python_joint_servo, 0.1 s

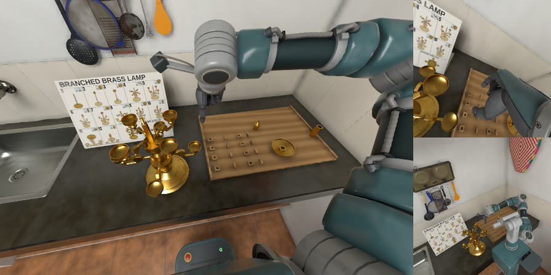R joints 122 43 -100 124 80 -85 96, 472 -67 259, -1 9 -100, 97 -23 -3, 35, tips 15 12 124, 15 81 126, 6 43 73, -10 40 62, -22 39 58. Torso joints 722. Base. Head -10 50. Camera 129 -17 543, 63 -11 -77, -18 -98 0
arm.servo_j([2.128, 0.745, -1.746, 2.168, 1.399, -1.488, 1.682])
arm.gripper.move(0.035)
arm.move_thumb(0.015, 0.012, 0.124)
arm.move_index(0.015, 0.081, 0.126)
arm.move_middle(0.006, 0.043, 0.073)
arm.move_ring(-0.010, 0.040, 0.062)
arm.move_little(-0.022, 0.039, 0.058)
torso.move(0.722)
base.move(0.000, 0.000, 0.000)
head.move(-0.176, 0.873)

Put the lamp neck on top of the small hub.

arm.servo_j([2.105, 0.968, -1.786, 2.243, 1.322, -1.458, 1.608])
arm.gripper.move(0.036)
arm.move_index(0.015, 0.082, 0.126)
arm.move_middle(0.006, 0.044, 0.074)
arm.move_ring(-0.010, 0.040, 0.064)
arm.move_little(-0.021, 0.040, 0.059)
